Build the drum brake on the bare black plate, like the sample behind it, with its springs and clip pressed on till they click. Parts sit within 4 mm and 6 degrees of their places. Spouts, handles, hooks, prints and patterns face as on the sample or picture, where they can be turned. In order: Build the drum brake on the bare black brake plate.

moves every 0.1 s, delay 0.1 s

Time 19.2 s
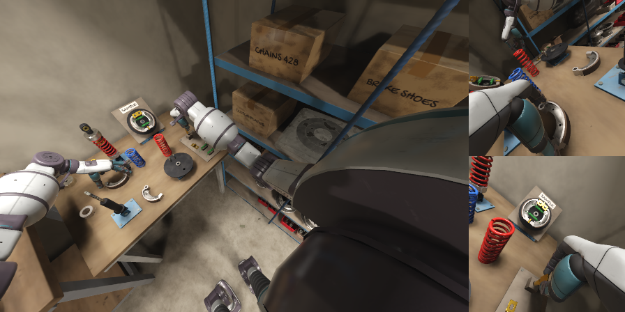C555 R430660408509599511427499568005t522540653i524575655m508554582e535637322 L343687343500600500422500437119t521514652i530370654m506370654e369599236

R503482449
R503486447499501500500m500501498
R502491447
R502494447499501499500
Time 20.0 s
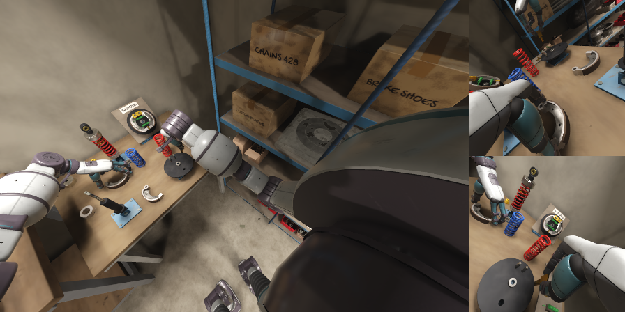C555 R433652367509599511428498569005t522540653i524575655m508555579e541648305 L343687343500600500422500437119t521514652i530370654m506370654e369599236

R505519461499501499500
R505524474
R503522487
R501516495
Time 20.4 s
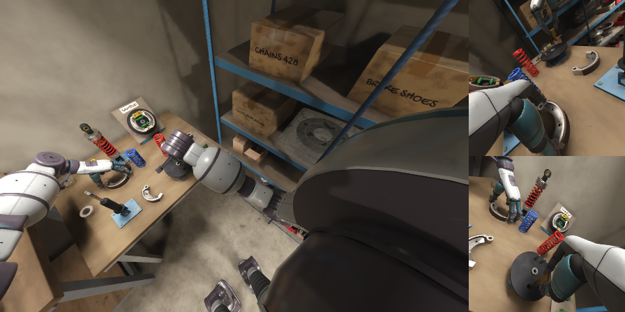C555 R435660353510599511429499570005t522540653i524575655m508555579e545653294 L343686343500600500422500437119t521514652i530370654m506370654e369599236

hold
R500502500
hold
hold
R499503501500502501500t502513496i502487496m500501499 Lt500497501i500503501m500503500
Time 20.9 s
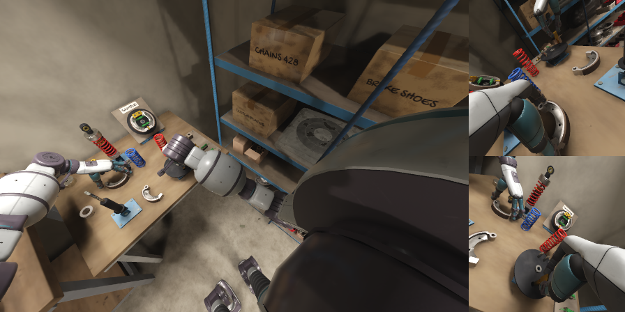C555 R435663352510599510429500570005t522540653i524575655m508555579e547654292 L343687343500600500422500437119t521514652i530370654m506370654e369599236

R499506502500503502500t502516495i502484495 Lt500496501i500505501m500505500
R499507501 Lt500496501m500505500
R500506501t502516495i503483494 Lt500496501i500505500m500505500
R500506500501500500500 Lt500494500i500505500m500505500
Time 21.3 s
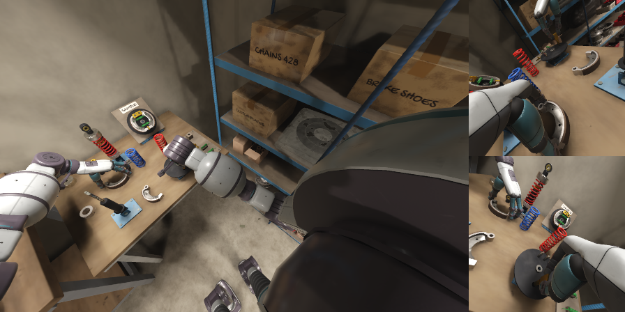C555 R435665353509599510431499572005t522540653i524575655m508556578e547654291 L343687343500600500422500437115t522510653i530375655m506374654e369599236

R500506500 Lm500505500
R500507500 Lt500496500i500505500m500505500
R500506500 Lt499500500i500500499m500501500
R500504500 Lt500493501i500503500m500502500
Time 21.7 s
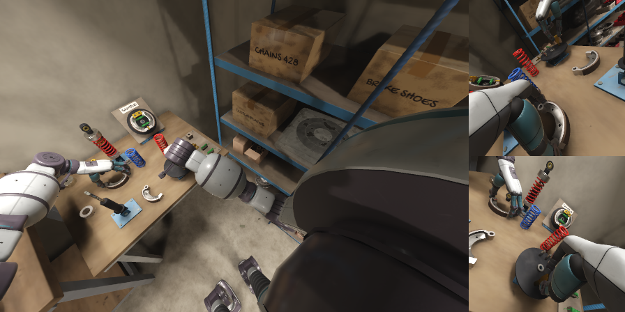C555 R434668353509599511431498572005t522540653i525575655m508556578e548654290 L343687343500600500422500437105t522505653i530381655m506380654e369599236

R500501500 Lt500485502i500507501m500503500
Lt501480502i500511502m500506500
hold
R500501500 Lt501481501i499513501m500508500
R500506500 Li499513501
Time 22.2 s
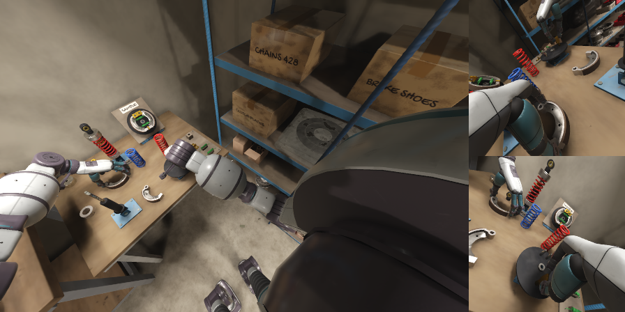C555 R434669353509599511431498572005t522540653i525575655m508556578e548654289 L343687343500600500422500437102t521502654i530381655m506379654e369599236

R500511500
R500513500
R500511500
R500506500
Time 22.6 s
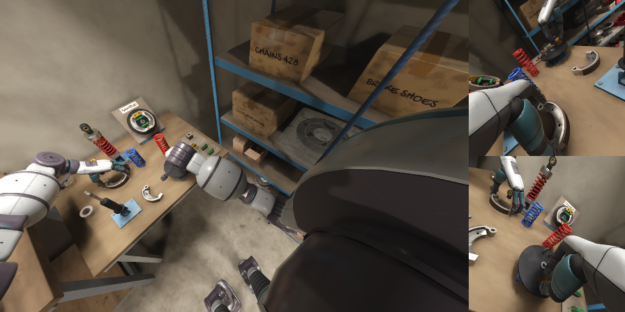C555 R434673353509599511431498572005t522540653i525575655m508556578e549655288 L343687343500600500422500437101t522503653i530382654m505380654e369599236

hold
hold
hold
Rt502512497i501487496
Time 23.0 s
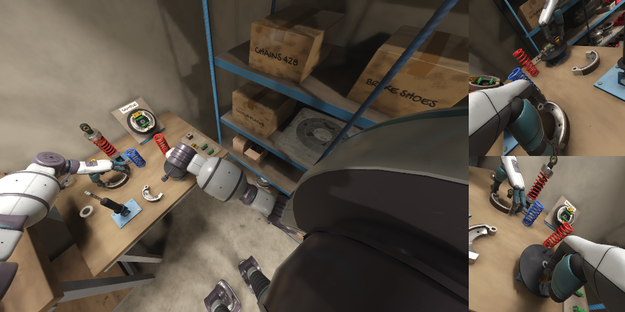C555 R434673353508599511431498572005t522540653i524575655m508556578e549655288 L343687343500600500422500437101t522503653i530382654m505380654e369600236

Rt500504499i500496499
Rt500499500i500501500
hold
Rt500499500
Ri500501500
Rt500497500i500503500
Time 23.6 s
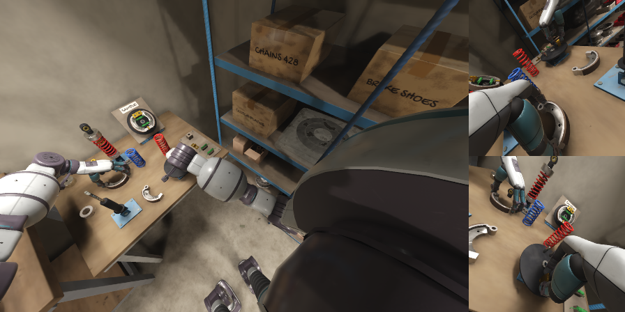C555 R434674353509599511431498572008t521538653i524577655m508556578e550655288 L343687343500600500422500437101t522503653i530382654m505380654e369599236

Rt500492500i499508500m500498503
Rt501491500i499508500m500500507
Rt500495500m500500507
Ri499502500m500500508
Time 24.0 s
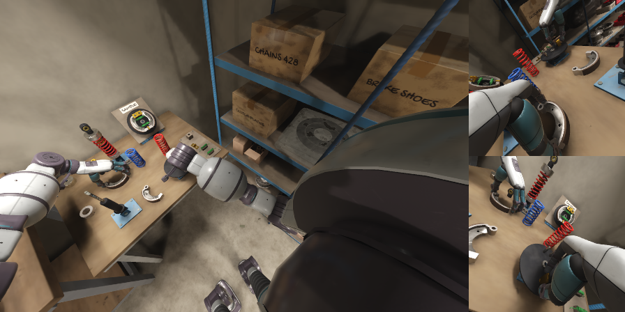C555 R434674353509599511431498572019t522531653i523584655m508555583e550655288 L343687343500600500422500437101t522503653i530382654m505380654e369599236

Rm500501505
R500498500m500500503 L500498500
R500490500m500500503 L500489499
R503481499m500500502 L500477498500498500500
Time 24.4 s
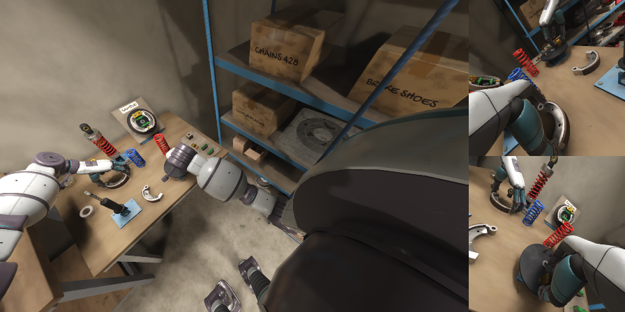C555 R434673353509599511431498572020t521530653i523585655m509555589e549655288 L343686343500600500422500437101t522503653i530382654m505380654e368599235

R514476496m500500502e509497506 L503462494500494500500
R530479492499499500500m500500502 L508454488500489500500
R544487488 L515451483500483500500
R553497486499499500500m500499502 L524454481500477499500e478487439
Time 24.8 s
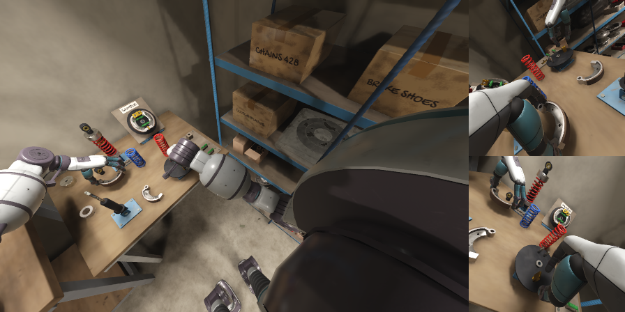C555 R443664351508599511430498572019t521530653i523585655m509555592e559654288 L345670340499600500430499429101t522503653i530382654m505380654e360595218

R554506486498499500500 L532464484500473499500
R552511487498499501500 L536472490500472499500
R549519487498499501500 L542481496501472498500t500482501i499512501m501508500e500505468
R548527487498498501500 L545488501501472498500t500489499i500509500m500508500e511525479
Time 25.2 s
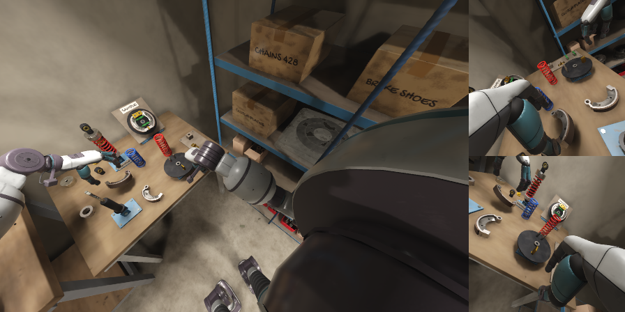C555 R462666346507599509430498571019t521530653i523585655m509554593e576653283 L355657335498600499458499409078t522488654i529392655m505386654e354591202

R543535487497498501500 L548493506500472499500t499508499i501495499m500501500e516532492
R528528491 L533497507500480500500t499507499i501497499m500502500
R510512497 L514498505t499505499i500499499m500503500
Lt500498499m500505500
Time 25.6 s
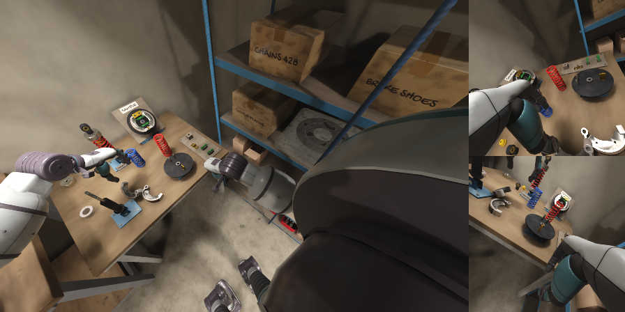C555 R479678340504600506428499569019t521530653i523585655m509554593e597648272 L373652336499600500494500400076t521488654i530393655m506391654e358600197

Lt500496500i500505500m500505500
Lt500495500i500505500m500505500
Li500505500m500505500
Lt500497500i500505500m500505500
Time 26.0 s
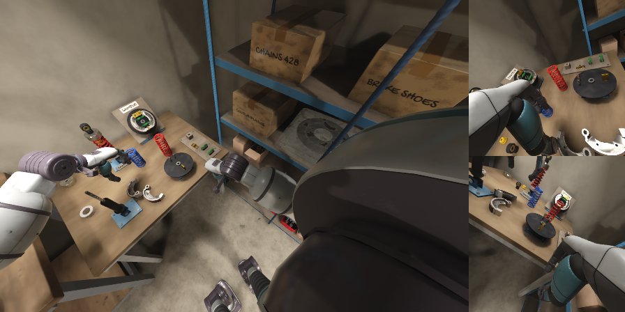C555 R479678340505600506428499569019t521530653i523585655m509554593e598648272 L374653336500600500494500400065t522484653i530399655m506397654e360600197

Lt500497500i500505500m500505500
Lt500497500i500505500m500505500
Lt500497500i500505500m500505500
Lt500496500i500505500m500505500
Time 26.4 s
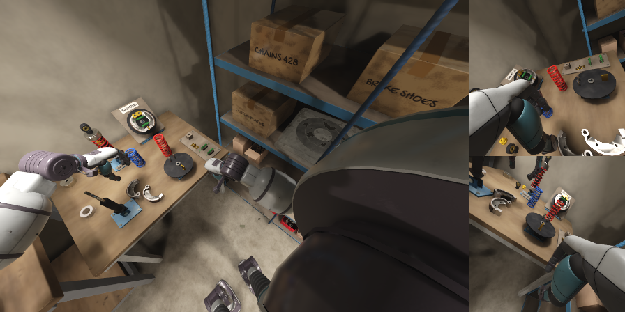C555 R479678340505600506428499569019t521530653i523585655m509554593e597648272 L373653336500600500494500400057t522481653i530404655m506403654e359600197

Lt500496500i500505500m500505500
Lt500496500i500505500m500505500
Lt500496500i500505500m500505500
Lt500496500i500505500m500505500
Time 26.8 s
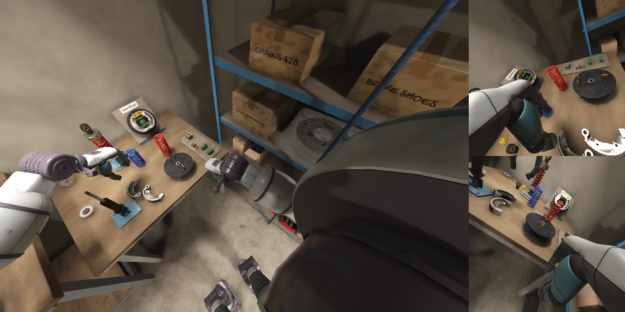C555 R479678340505600506428499569019t521530653i523585655m509554593e597648272 L373653336500600500494500400046t522476653i530410655m506409654e359600197

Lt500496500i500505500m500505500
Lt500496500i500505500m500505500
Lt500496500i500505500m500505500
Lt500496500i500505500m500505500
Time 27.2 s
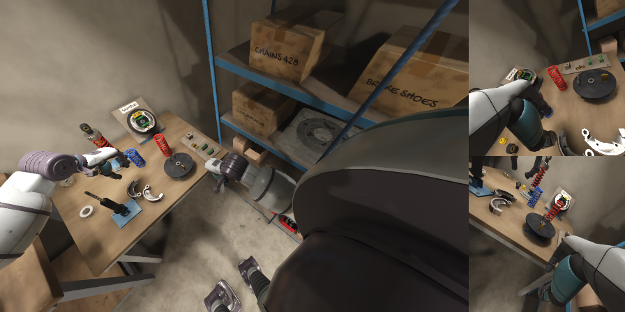C555 R479678340505600506428499569019t521530653i523585655m509554593e597648272 L373653336500600500494500400036t522472653i530417655m506415654e359600197

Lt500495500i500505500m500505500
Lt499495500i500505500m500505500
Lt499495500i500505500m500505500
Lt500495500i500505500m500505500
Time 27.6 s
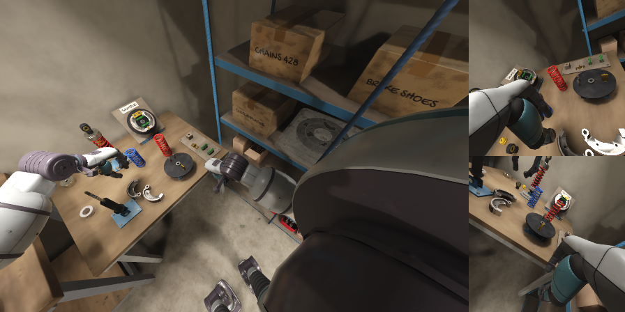C555 R479678340505600506428499569019t521530653i523585655m509554593e597648272 L373653336500600500494500400024t522467653i530423655m506421654e359600197

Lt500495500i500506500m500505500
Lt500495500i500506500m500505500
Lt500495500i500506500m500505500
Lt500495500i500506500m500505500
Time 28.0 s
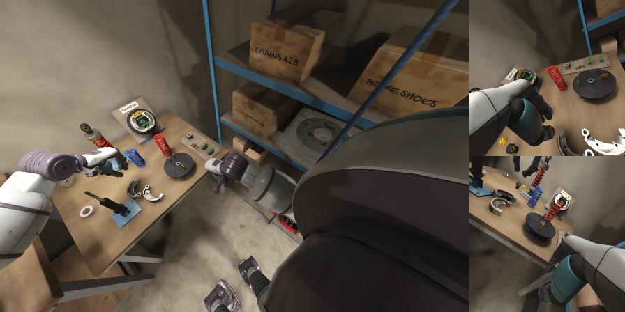C555 R479678340505600506428499569019t521530653i523585655m509554593e597648272 L373653336500600500494500400012t521461653i530429655m506427654e359600197

Lt500495500m500505500
Lt500497500i500501500m500502500
R504504498500502501500 L503497499500496500500t500502500i500491500m500494500
R510510495499505501500 L507493497500491500500t500507500i500487500m500489500
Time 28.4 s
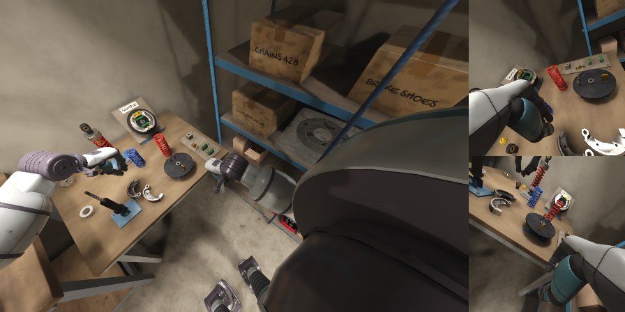C555 R479678340505600506428499570019t521530653i523585655m509554593e598648271 L373653336500600500495500400001t522455653i530434655m506433655e359601197

R519522492498509502500 L516498493500483500500t500510500i500485500m500487500
R527533490498512503500 L525508488500474500500t500511500i500487500m500488500
R531541488498513503500 L532521485500469500500t500512500i500488500m500489500
R530539490498512502500 L532526486500466500500t500512500i500489500m500489500
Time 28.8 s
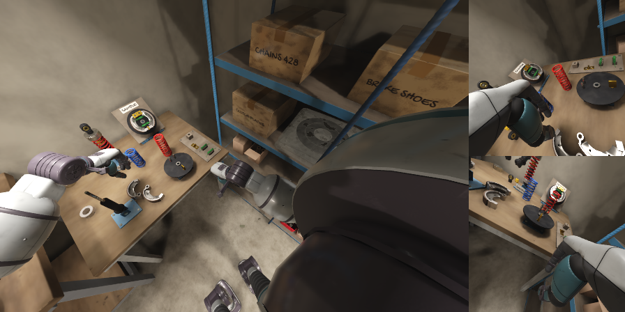C555 R488689337502600503439499579019t521530653i523585655m509554593e603647256 L381654333500600500523500403028t521466653i530417655m506418654e364609194

R524532493498510502500 L530529487500465501500t500512500i500489500m500489500
R517524495499507501500 L528532488499465501500t500512500i500489500m500488500
R510514498500504500500 L525531489499467501500t500511500i500489500m500488500e535537512
R503506498 L521529491499470501500t500511500i500489500m500489500e533531514
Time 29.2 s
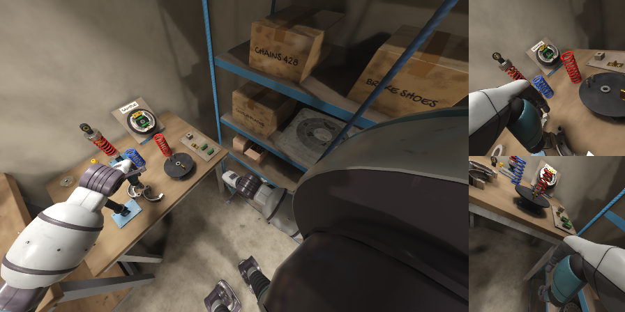C555 R497701333500600500449500586019t521530653i523585655m509554593e605645245 L393666327501600500567500426057t521480653i530403655m506403655e378625197

R500501500 L515524494499476501500t500511500i500489500m500489500
L509521497499483501500t500512500i500489500m500489500
L504514499499490501500t500512500i500489500m500489500
Lt500512500i500489500m500489500
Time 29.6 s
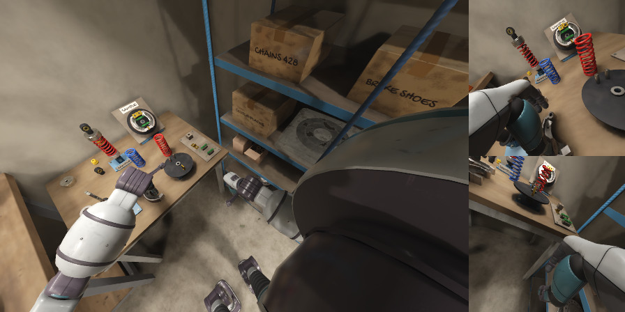C555 R497702333500600500450500587019t521530653i523585655m509554593e605645245 L398674325500600501586500448081t521492654i530391655m506391655e386632201

Lt500512500i500489500m500489500
L500500500500500500500t500511499i500490500m500489500
Lt500510498i500490498m500489500
hold
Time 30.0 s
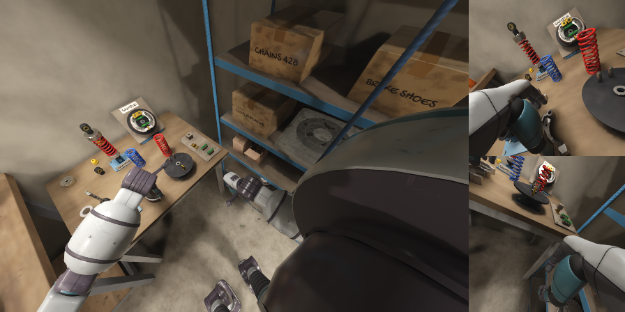C555 R497702333500600500450500587019t521530653i523585655m509554593e605645245 L398676325500600500587500452113t521509653i530375655m506375655e388633201

hold
hold
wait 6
L500501500
L501508500
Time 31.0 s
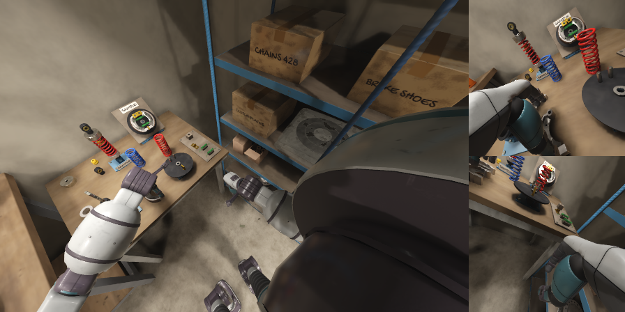C555 R497702333500600500450500586019t521530653i523585655m509554593e605645245 L398676325500600500587500451119t521514652i530370653m506370655e388633201

L503516501500499500500
L503519501
L501517501
L500516500e501501498
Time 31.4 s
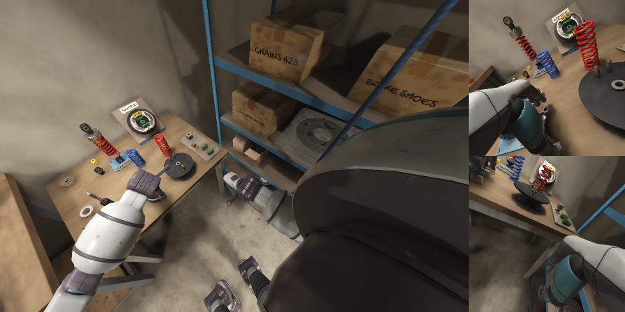C555 R497702333500600500450500586019t521530653i523585655m509554593e605645245 L399683325500600500588500452119t521514652i530370653m506370655e390635201

L500514499
L500508499
L500503500
hold
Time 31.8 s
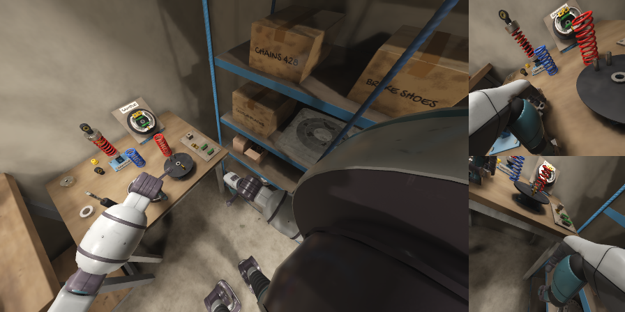C555 R497702333500600500450500586019t521530653i523585655m509554593e605645245 L399687325500600500588500452119t521514652i530370653m506370655e391636201

L500500500
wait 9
Lt500492502i500508502m500503500
Lt500491502i500510502m500505500
Lt500492501i500508501
Lt500495500i500502500m500505500
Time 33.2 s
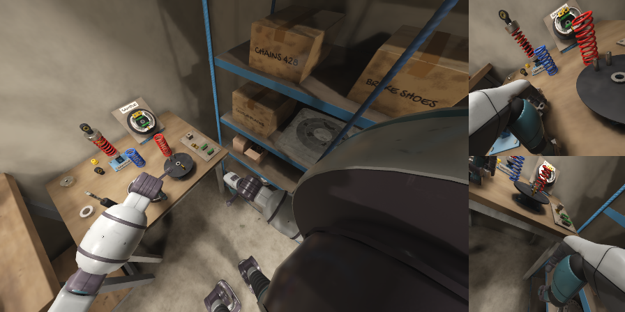C555 R497702333500600500450500586019t521530653i523585655m509554593e605645245 L399687325500600500588500452111t521507654i530378655m506373655e391636201

Lt500501500i500498500m500505500
hold
Lm500505500
Lm500505500
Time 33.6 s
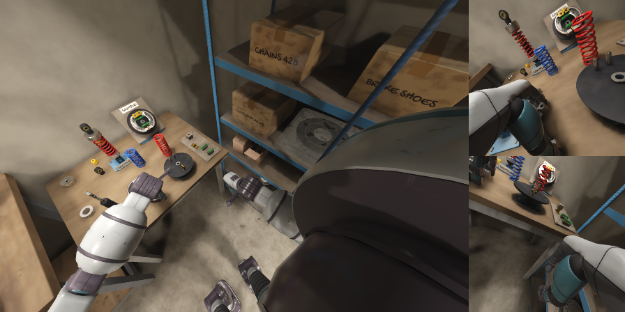C555 R497702333500600500450500586019t521530653i523585655m509554593e605645245 L399687325500600500588500452109t521507653i530376655m506379655e391636201

Lm500505500
Lm500499500
Lt500493501i500504501m500501500
Lt500486503i500508502m500503500
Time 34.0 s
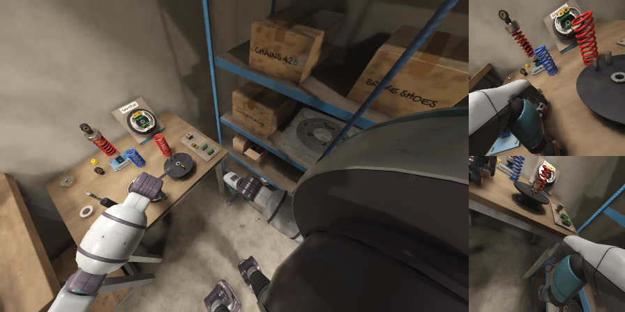C555 R497702333500600500450500586019t521530653i523585655m509554593e605645245 L399687325500600500588500452108t521508653i530376655m506381655e391636201

Lt500481503i500511502m500506500
Lt500484502m500507500
L501496501i499510502
L502487502
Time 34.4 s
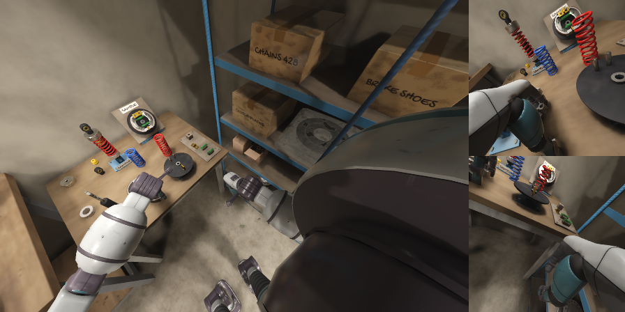C555 R497702333500600500450500586019t521530653i523585655m509554593e605645245 L399686325500600500588500452101t522502654i531380656m505381655e391636201

L507475506500501500500m501508500
L516466514500503500500
L524463523500505500500e500496530
L528464531500506500500e502495539
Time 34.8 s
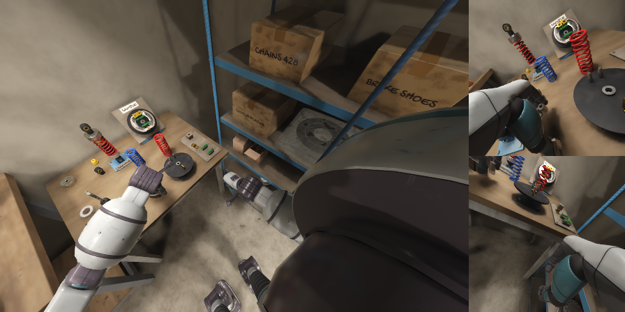C555 R497702334500600500450500587019t521530653i523585655m509554593e605645245 L405674331500600501586501449101t522502654i531380656m504382655e391635208

L528468536499507500500e506495543
R500500500 L528472541499508500500e509494545
L525477542500509500500e509492544
L521484540500509500500e509492539
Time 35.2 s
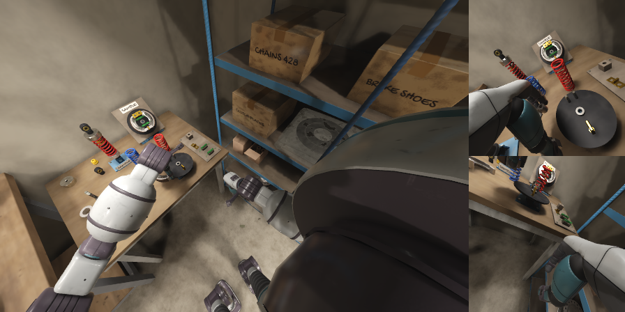C555 R497702333500600500450500587019t521530653i523585655m509554593e605645245 L415663345500600500581500441101t522502654i531381656m504382655e393633222

L516493533500507500500e508494529
L510502522501505499500
L505509510501503499500
Lt499486502i498508501m503508500
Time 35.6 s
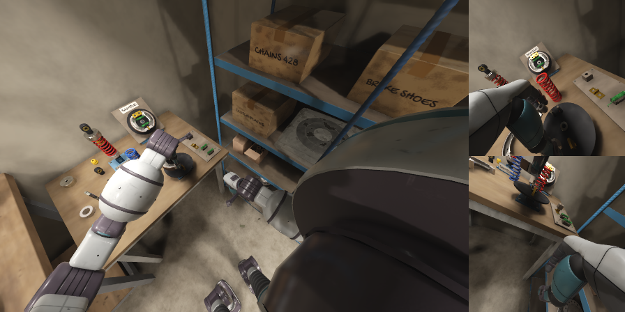C555 R497702333500600500450500587019t521530653i523585655m509554593e605645245 L421662357500600500575500433101t522502654i531381656m504382655e397630234

L499501500
L499499500
hold
L501502500500501501500
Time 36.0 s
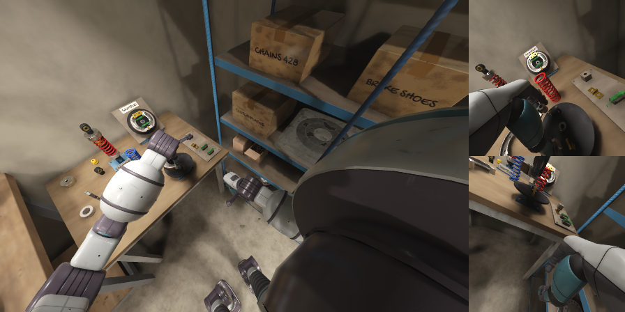C555 R497702333500600500450500586019t521530653i523585655m509554593e605645245 L421662357500600500574500433101t521503654i531381656m505382655e397631234

L503503501500503501500
L503504501500503501500
L502505501
L500506500
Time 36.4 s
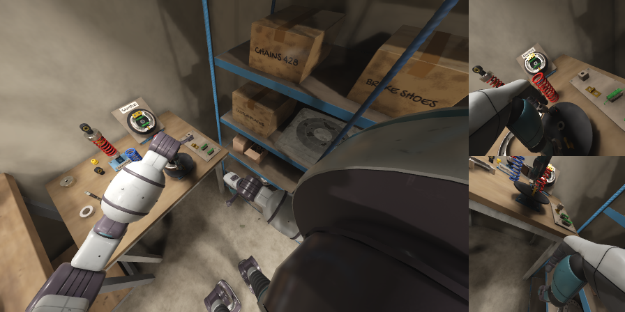C555 R497702333500600500450500586019t521530653i523585655m509554593e605645245 L422664358499600500572501431101t521503654i531381656m505382655e397631234

L500506500
L500506500t499486502i497507501m503507500
L500506500
L500508500
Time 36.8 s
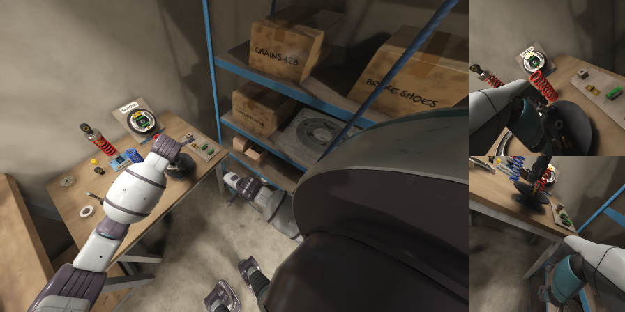C555 R497702333500600500450500586019t521530653i523585655m509554593e605645245 L422667358499600500572501431101t521503654i531381656m505382655e398632233

L500510500
L500512500
L500512500
L500511500500498500500
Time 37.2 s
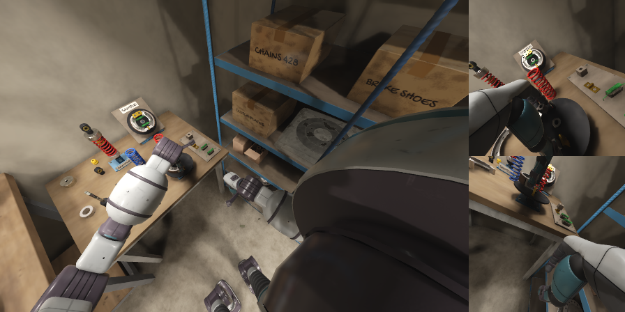C555 R497702333500600500450500586019t521530653i523585655m509554593e605645245 L422671358499600500572501431101t521503654i531381656m505382655e399633232

L501510501500497500500e503502502
L501507501500497500500
L500504501
hold
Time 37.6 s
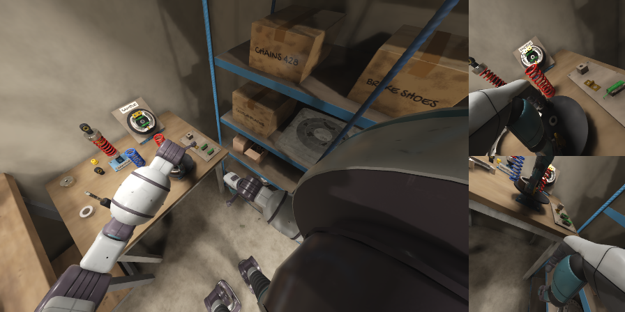C555 R497702333500600500450500586019t521530653i523585655m509554593e605645245 L423674358499600500575501433101t520503654i531381656m505382655e400633233

L500501500
hold
Lt501492501i498504500m502504500
Lt500499500i500501500m500501500
Lt500501500i500499500m500499500
L500501500
Lt500501500i499499500m500499500
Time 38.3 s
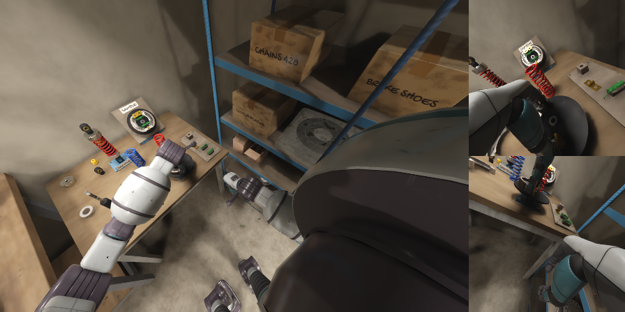C555 R497702333500600500450500586019t521530653i523585655m509554593e605645245 L423674358499600500575501433105t520505654i532379656m505381655e400633233

Li499499500m500499500
Lt500503499i500496499m501495500
Lt501506498i499493498m501489500
Lt501507498i499493498
Lm500494500
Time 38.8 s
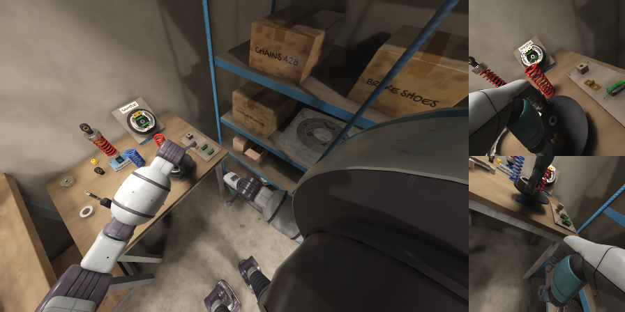C555 R497702333500600500450500586019t521530653i523585655m509554593e605645245 L423675358499600500575501433116t521510653i531374654m506372655e400633233

Lm500499500
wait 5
L500496500
L500488500
L499479499
